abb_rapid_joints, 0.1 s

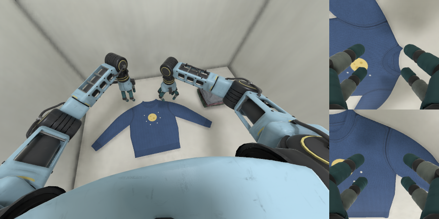R joints 60 25 -71 79 62 -90 139, 518 -114 924, 0 0 -100, 0 -100 0, 49, tips 19 -33 131, 19 33 131, -19 33 131, -19 -33 131. L joints 57 17 -56 71 -128 99 36, 549 107 956, 0 0 -100, 99 -10 0, 50, tips 19 33 131, 19 -33 131, -19 -33 131, -19 33 131. Torso joints 796. Base. Camera 120 -13 1479, 49 -10 -87, -19 -98 0
T_ROB_R: MoveAbsJ [59.6,25.1,-70.7,79.2,62.2,-89.6,139.2], vmax, fine, tool0;
T_ROB_R: g_MoveTo 49.5;
T_ROB_R: Set_thumb [18.6,-33.1,131.4];
T_ROB_R: Set_index [18.6,32.5,131.2];
T_ROB_R: Set_middle [-18.6,32.5,131.2];
T_ROB_R: Set_ring [-18.6,-32.5,131.2];
T_ROB_L: MoveAbsJ [56.6,16.6,-55.7,71.0,-128.2,98.5,35.8], vmax, fine, tool0;
T_ROB_L: g_MoveTo 49.7;
T_ROB_L: Set_thumb [18.6,33.1,131.3];
T_ROB_L: Set_index [18.6,-32.8,131.1];
T_ROB_L: Set_middle [-18.6,-32.8,131.1];
T_ROB_L: Set_ring [-18.6,32.8,131.1];
Set_torso [796.0];
Set_base [0.0,0.0,0.0];

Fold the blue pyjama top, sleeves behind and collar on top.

T_ROB_R: MoveAbsJ [59.0,23.6,-71.2,76.6,61.3,-88.1,138.4], vmax, fine, tool0;
T_ROB_R: g_MoveTo 49.9;
T_ROB_R: Set_thumb [18.6,-33.2,131.7];
T_ROB_R: Set_index [18.6,32.9,131.3];
T_ROB_R: Set_middle [-18.6,32.9,131.3];
T_ROB_R: Set_ring [-18.6,-32.9,131.3];
T_ROB_L: MoveAbsJ [54.6,15.6,-54.9,69.7,-130.4,97.2,46.9], vmax, fine, tool0;
T_ROB_L: g_MoveTo 50.3;
T_ROB_L: Set_thumb [18.6,32.5,131.3];
T_ROB_L: Set_index [18.6,-33.3,131.4];
T_ROB_L: Set_middle [-18.6,-33.3,131.4];
T_ROB_L: Set_ring [-18.6,33.3,131.4];
Set_base [-0.2,0.1,0.0];
